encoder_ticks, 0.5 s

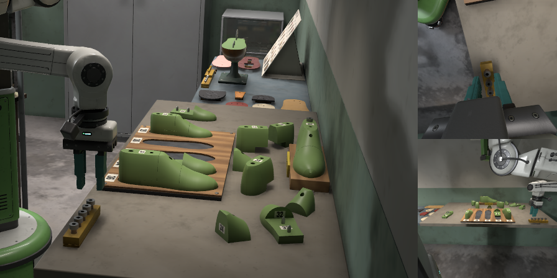R joints 70 82 -114 139 66 -81 -65, 679 -55 77, 0 0 -100, 68 73 1, 28. Torso joints 474. Base. Camera 1746 -655 566, -73 61 -31, 63 78 5
2850,2978,752,3630,2800,1128,1312,28,474,0,0,2048

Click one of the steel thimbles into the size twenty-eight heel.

2850,2962,726,3616,2772,1137,1325,28,474,0,0,2048
